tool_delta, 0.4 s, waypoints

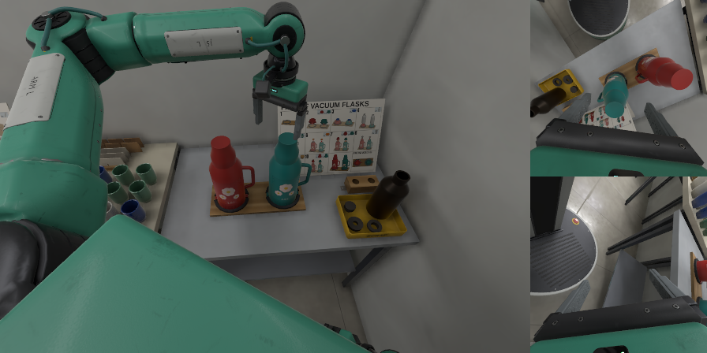R 129 742 43, -68 68 29, -44 -69 58, 110. L 30 346 452, -1 100 0, -84 -1 55, 100. Base. Head 27 50. Camera 736, 0 77 64, 100 0 0

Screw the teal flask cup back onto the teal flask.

done
